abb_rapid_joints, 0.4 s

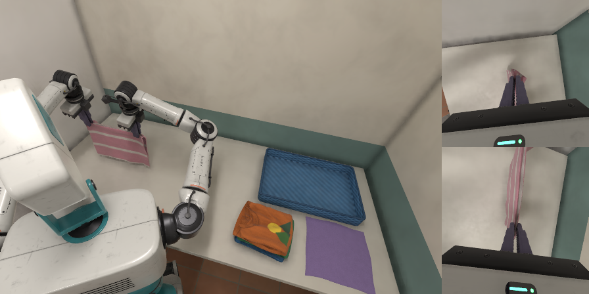R joints 105 27 -75 86 -92 103 3, 542 -123 237, 30 2 -95, 79 -57 23, 7. L joints 114 -6 -111 24 -69 88 82, 676 79 236, 31 4 -95, 78 -58 23, 5. Torso joints 241. Base. Camera -267 -194 887, 67 -28 -69, -32 -94 7
T_ROB_R: MoveAbsJ [105.3,27.3,-75.1,86.0,-92.2,102.7,3.0], vmax, fine, tool0;
T_ROB_R: g_MoveTo 7.4;
T_ROB_L: MoveAbsJ [114.2,-5.6,-111.2,23.7,-69.5,88.0,82.4], vmax, fine, tool0;
T_ROB_L: g_MoveTo 5.1;
Set_torso [241.1];
Set_base [0.0,0.0,0.0];

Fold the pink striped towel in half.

T_ROB_R: MoveAbsJ [104.9,27.7,-75.2,88.3,-92.6,102.4,4.8], vmax, fine, tool0;
T_ROB_R: g_MoveTo 4.6;
T_ROB_L: MoveAbsJ [115.5,-1.0,-111.1,32.7,-69.5,85.6,86.5], vmax, fine, tool0;
T_ROB_L: g_MoveTo 3.2;
Set_base [-0.1,0.0,0.0];
